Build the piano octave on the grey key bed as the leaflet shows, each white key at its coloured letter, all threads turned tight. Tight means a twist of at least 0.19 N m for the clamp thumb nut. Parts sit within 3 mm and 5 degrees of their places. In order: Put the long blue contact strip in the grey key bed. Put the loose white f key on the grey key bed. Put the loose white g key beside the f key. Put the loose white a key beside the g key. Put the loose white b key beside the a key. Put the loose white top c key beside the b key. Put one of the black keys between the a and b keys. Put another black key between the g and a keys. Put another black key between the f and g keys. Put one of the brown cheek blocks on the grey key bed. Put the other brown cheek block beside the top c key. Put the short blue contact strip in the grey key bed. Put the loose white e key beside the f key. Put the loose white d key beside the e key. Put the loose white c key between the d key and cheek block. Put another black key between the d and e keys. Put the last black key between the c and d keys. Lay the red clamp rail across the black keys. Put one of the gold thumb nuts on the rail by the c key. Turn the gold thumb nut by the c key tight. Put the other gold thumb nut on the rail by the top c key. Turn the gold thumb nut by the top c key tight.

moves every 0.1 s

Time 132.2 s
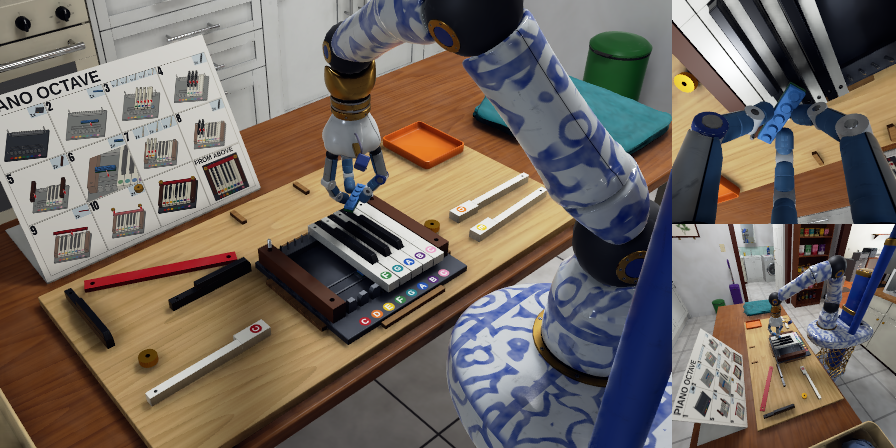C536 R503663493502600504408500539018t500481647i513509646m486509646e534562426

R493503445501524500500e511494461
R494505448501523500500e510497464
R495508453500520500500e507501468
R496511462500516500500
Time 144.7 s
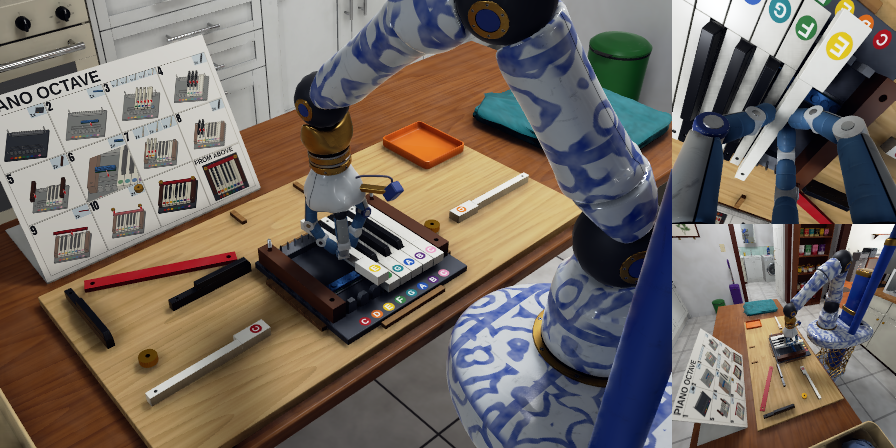C536 R499671469509600502425508435011t500483646i509508644m491508644e540558424

R500503500
R500502501
hold
R500500499
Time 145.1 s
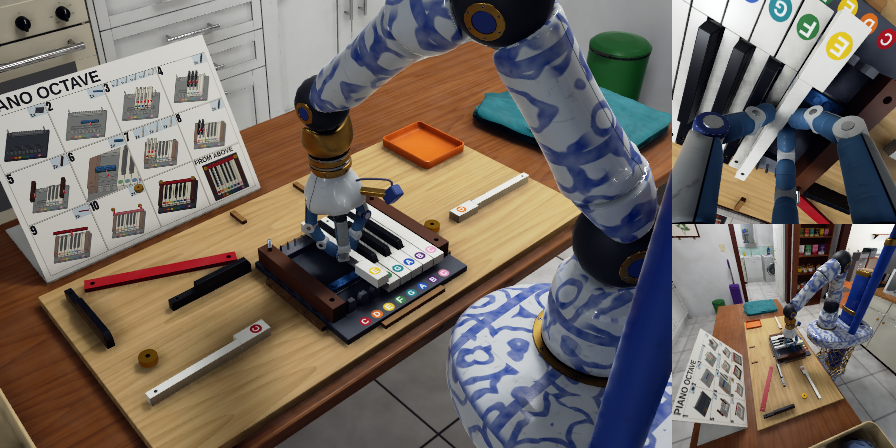C536 R499672470509600502425508435011t500483646i509508644m491508644e540558424

R500500498
R501500500
R502501501
R501502500
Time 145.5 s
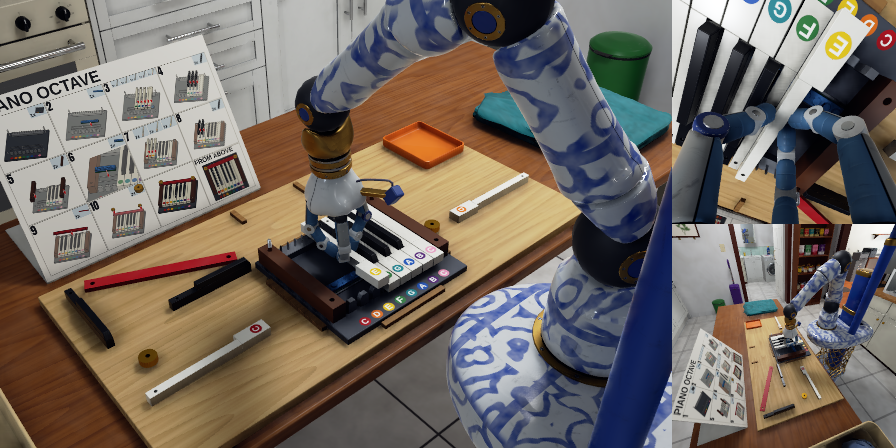C536 R499672469509600502425508435011t500483646i509508644m491508644e540558424

R499502499
hold
hold
hold
Rt500506498m502496499
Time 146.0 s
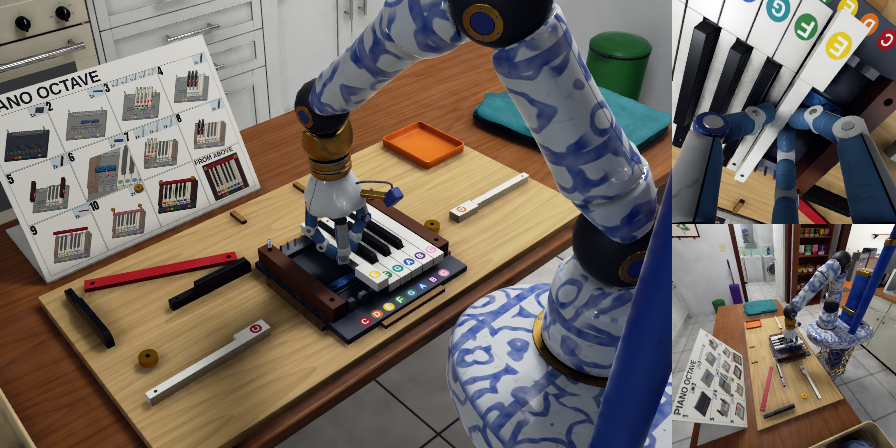C536 R499673469509600502425508435011t500483646i509508644m491508644e539559424

Rt500502499i503499501m497499501
Rt500498500i508501502m492501502
Rt500497500i509502502m491502502
Rt500497500i509502502m491502502
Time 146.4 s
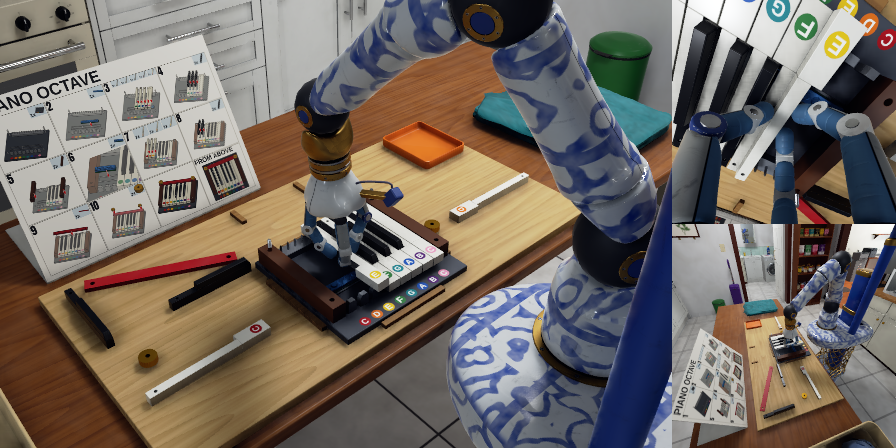C536 R499673469509600502425508435019t500481647i514509646m486509646e539559424

Rm494502501
Ri502501500m498501500
hold
Ri499500500m501500500
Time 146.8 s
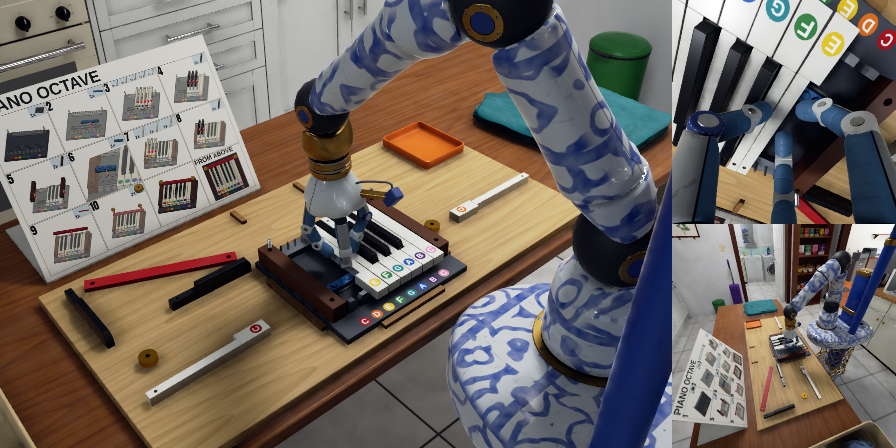C536 R499673469509600502425508435026t500479647i519510646m481510646e539559424

R500499500
R499499500
hold
hold
hold
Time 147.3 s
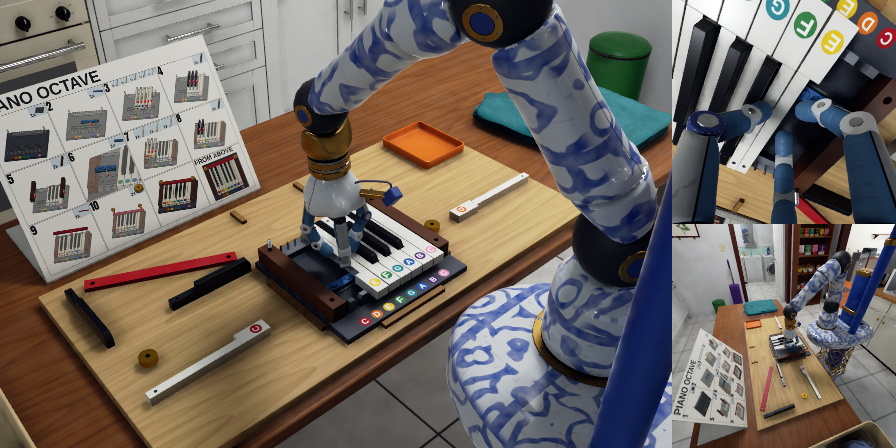C536 R499672469509600502425508435026t500479647i518510647m482510647e539559424

R502494501500502500500
R505489503500503500500
R511486509501507501500
R519485517501513501500t500499500i501501500m499501500
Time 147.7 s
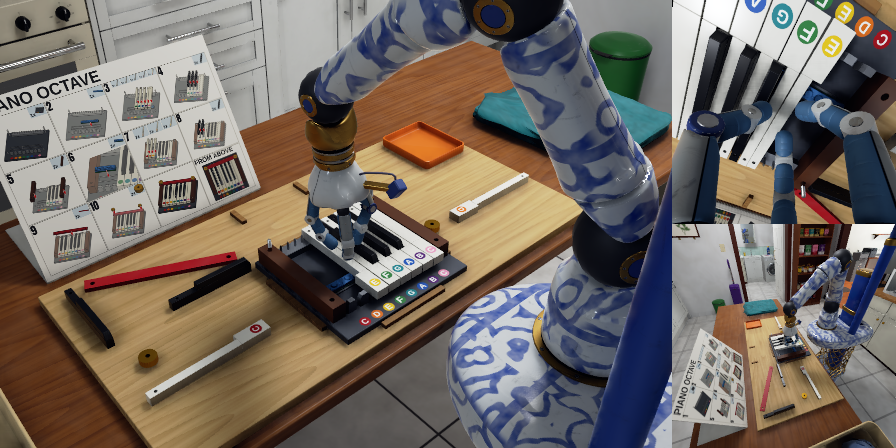C536 R501668471509600502421508439026t500479647i518510647m482510647e543557424

R528487525501519501500
R535491531501525502500e513494507
R540494536501528502500e510496508
R544497539502530502500e507497512
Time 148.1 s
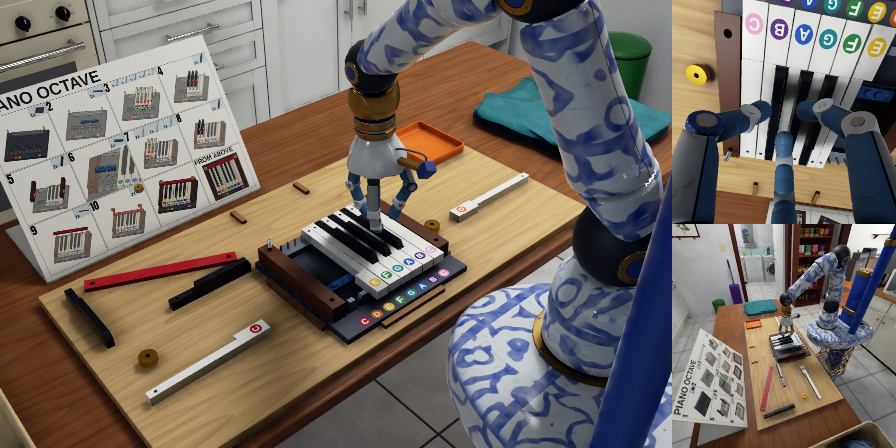C536 R514664481506600501406506466028t500478647i519511647m481511647e549554428

R545499540502531501500e503499514
R545500540501532501500e499502516
R545501540501532502500e495505519
R545501540501531502500
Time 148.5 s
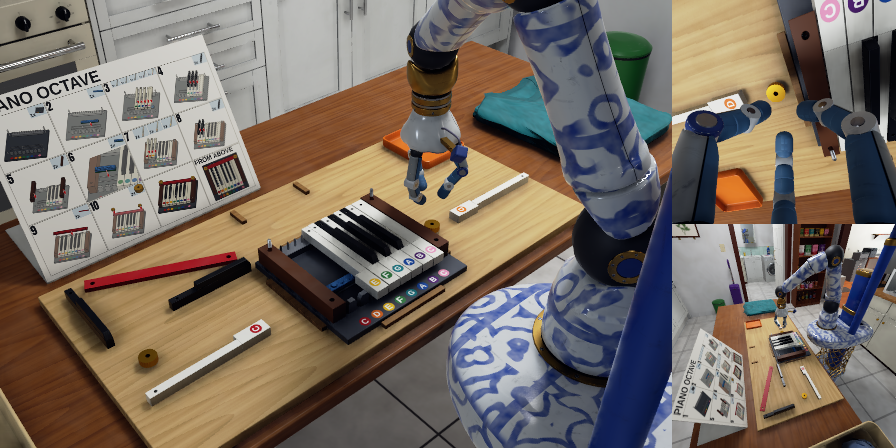C536 R537664501503600500402503519028t500478647i519511647m481511647e550554435

R544503540501531501500
R544506539501531501500
R540510536501528501500
R535514532500524501500e490518534
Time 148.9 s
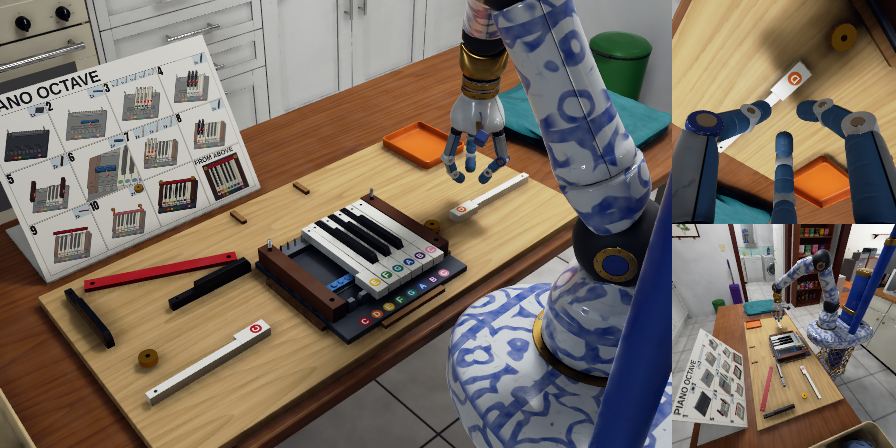C536 R557667517501600500421501561028t500478647i519511647m481511647e547560450

R526517524500518501500e491518530
R518519516501512500500
R510516508501507500500
R504512503
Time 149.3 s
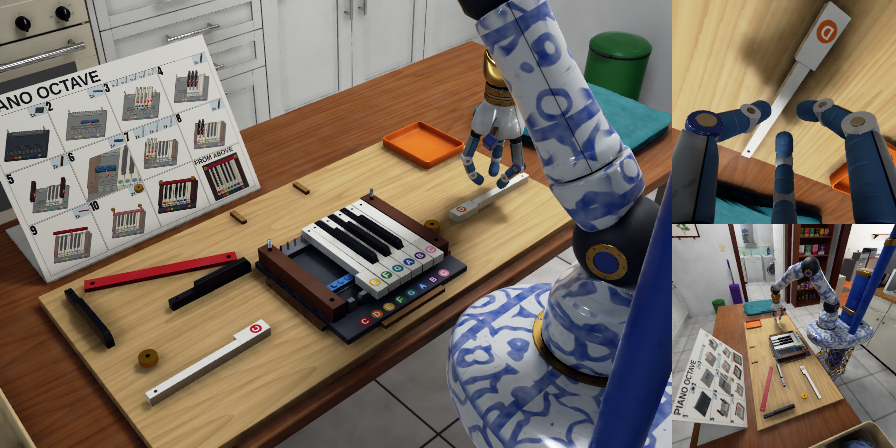C536 R565674524500600499435501576028t500478647i519511647m481511647e544566461

R501506500
R500502500
hold
hold
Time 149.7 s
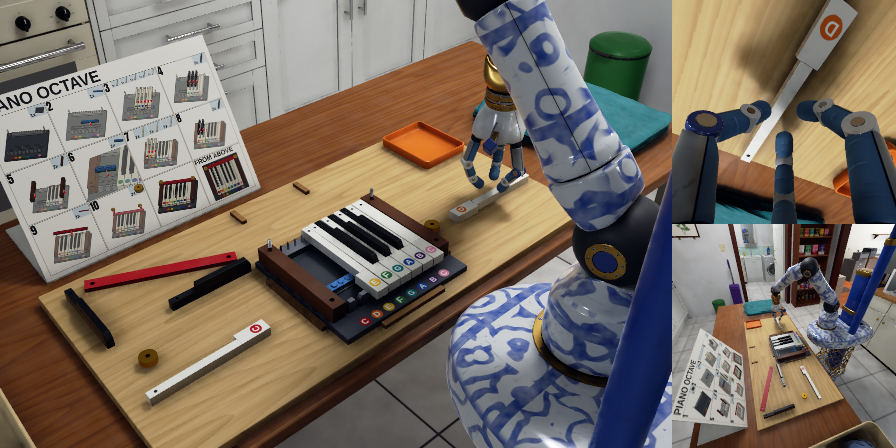C536 R566676525500600500435500576028t500478647i519511647m481511647e544567462

R500505500
R500509500501500499500
R500510500
R500509500
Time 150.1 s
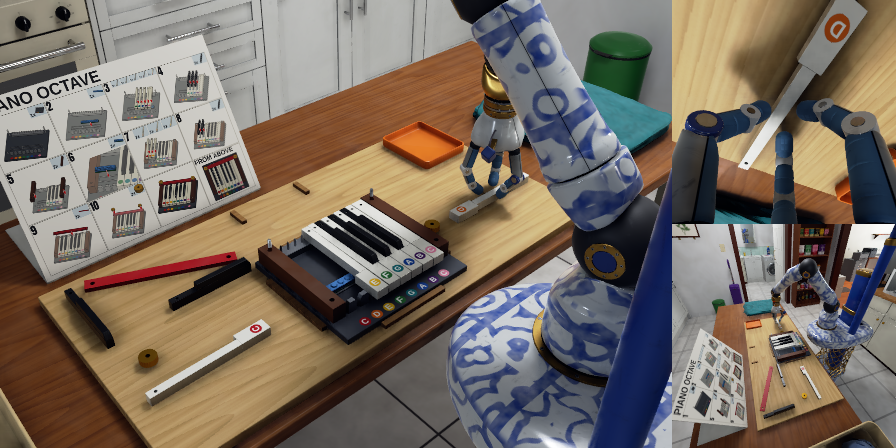C536 R566680525501600500435500576028t500478647i519511647m481511647e544568463

R500507500
R499504500
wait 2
R500500500t500503500i498498500m502498500
Rt500505500i496497500m504497500
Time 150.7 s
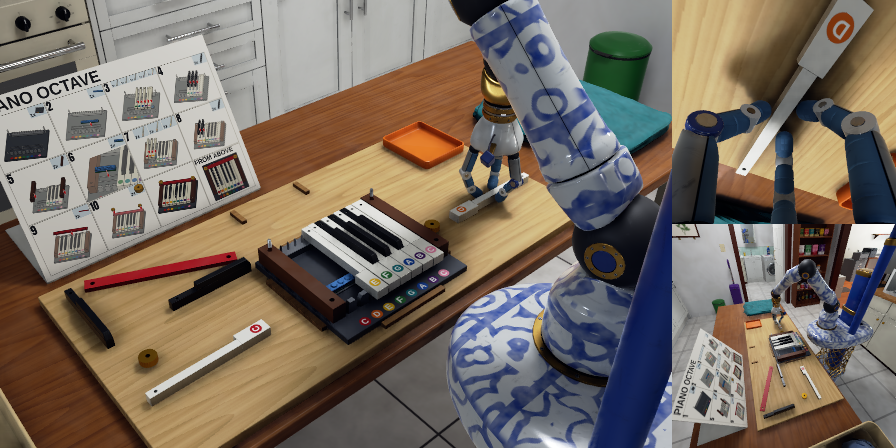C536 R566682525500600500435500576028t500478647i519511647m481511647e543569464

Rt500505500i496497500m504497500
Rt500505500i495497500m505497500
Rt500501500i495497500m505497500
Ri499500500m505497500
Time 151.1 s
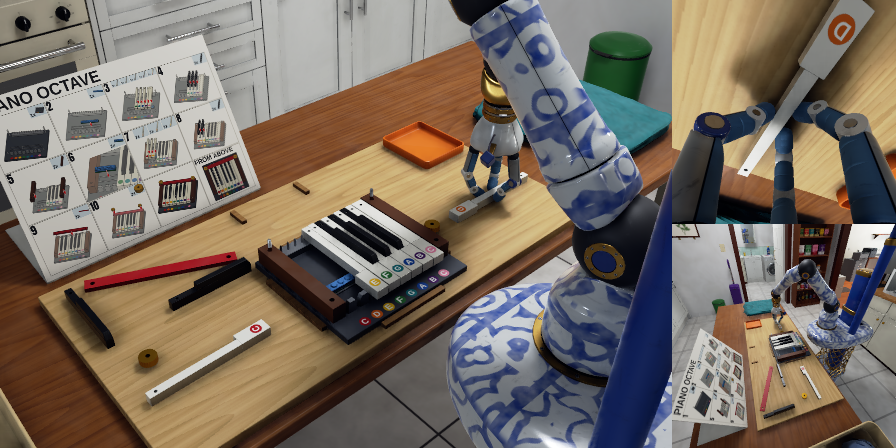C536 R566682525500600500435500576019t500482647i515509647m485509647e543569464

Rt500505498i496497498m504497498
Rt500509496i493495495m506495495
Ri492494495m506495495
Rt500510496m506495496
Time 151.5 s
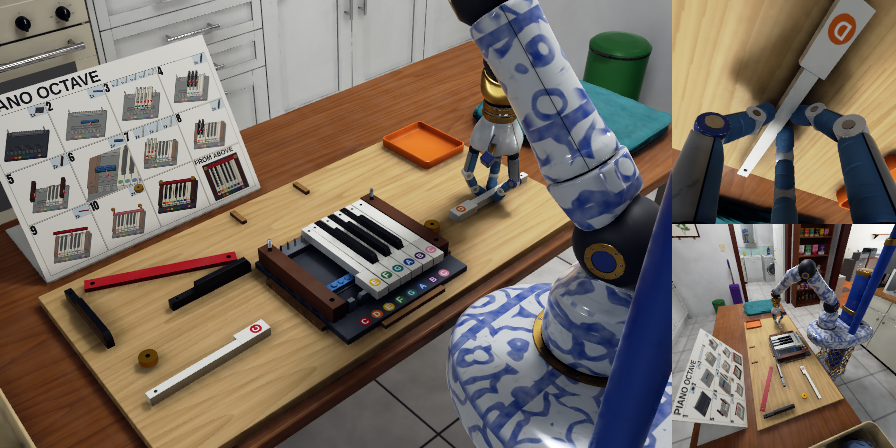C536 R566682525500600500435500576015t500483647i512508646m488508646e543569464

Rt500509497i494495497m506495497
hold
hold
R500495500
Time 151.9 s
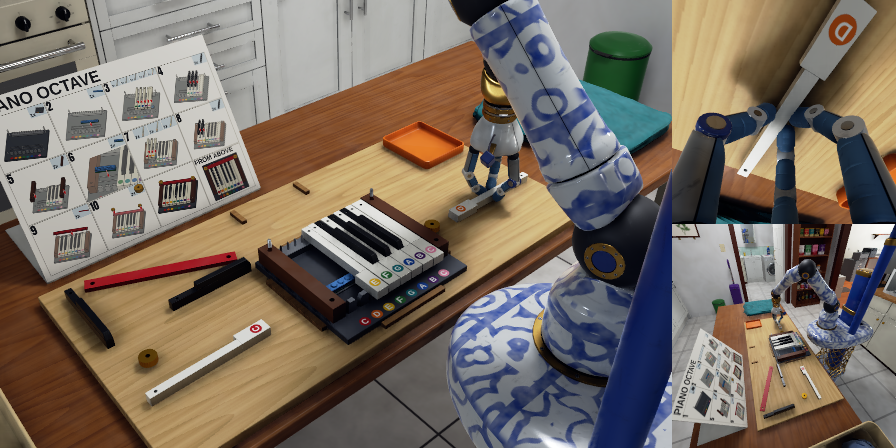C536 R566682525501600500435500576012t500483647i510508645m490508645e543569464

R499490499500499500500
R496483496500497500500
R491477491500494500500
R482475484500489499500e502485473
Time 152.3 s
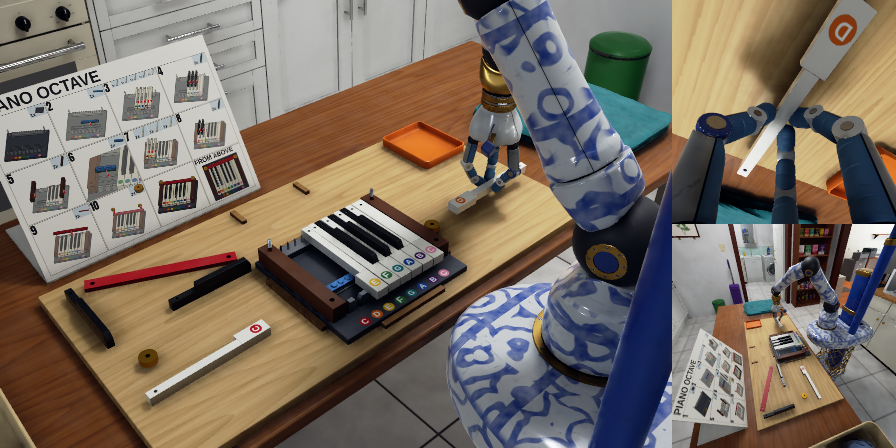C536 R564676524501600501433500574012t500483647i509508645m490508645e545565458

R473475477499483499500e502484466
R465478469499478499500e507482463
R459482464500474499500e511482462
R456487462499472498500
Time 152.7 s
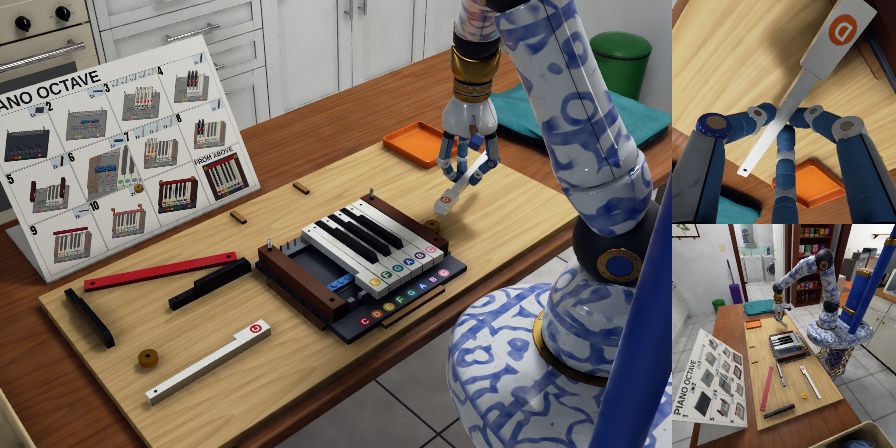C536 R549665511502600502412501548012t500483647i509508645m490508645e547557442

R454491461499471498500
R454494461499471499500
R455496461498471499500
R454498461498471498500e500499483
